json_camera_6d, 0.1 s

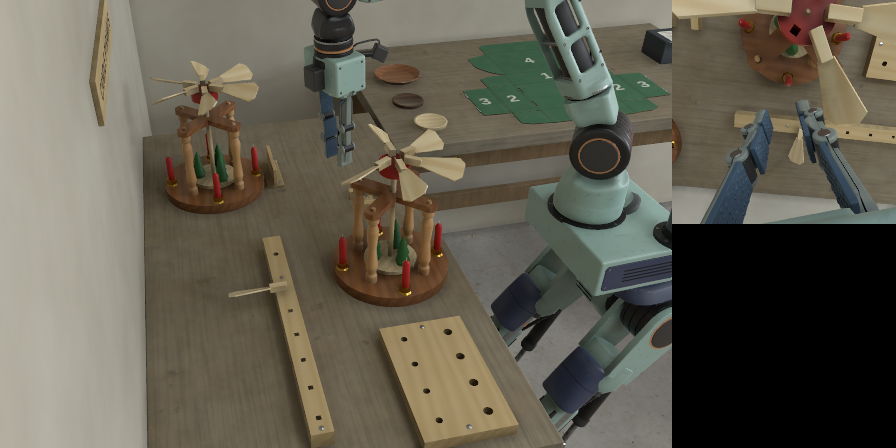R 3 -132 1263, 3 82 58, 57 46 -68, 30. Base. Camera 900, -1 -82 -58
{"arm": {"position": [0.003, -0.132, 1.263], "rotation": [0.819, -0.354, 0.451, 0.572, 0.458, -0.681], "gripper": 0.030}, "base": [0.000, 0.000, 0.000]}

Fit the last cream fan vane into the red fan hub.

{"arm": {"position": [-0.042, -0.091, 1.273], "rotation": [0.873, -0.300, 0.385, 0.488, 0.496, -0.718], "gripper": 0.030}, "base": [0.000, 0.000, 0.000]}
